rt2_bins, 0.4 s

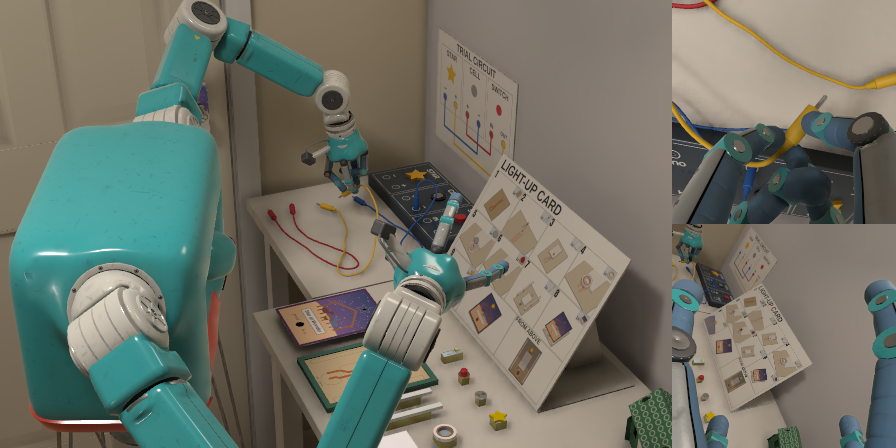R 438 -194 432, 32 94 -11, 94 -33 -12, 126, tips 0 -73 123, 72 0 123, 0 72 123, -72 0 123. L 351 626 100, 20 4 -98, -96 23 -18, 0, tips 0 25 123, 8 0 125, 0 17 79, -8 0 124. Base. Camera 290 -1390 1159, 1 87 -50, 100 -2 -2

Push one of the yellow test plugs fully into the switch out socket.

0 128 128 128 128 128 128 0 128 128 128 128 128 128 128 128 128 128 128 128 157 103 140 121 78 153 255 128 128 128 128 128 128 128 128 128 128 128 128 128 128 128
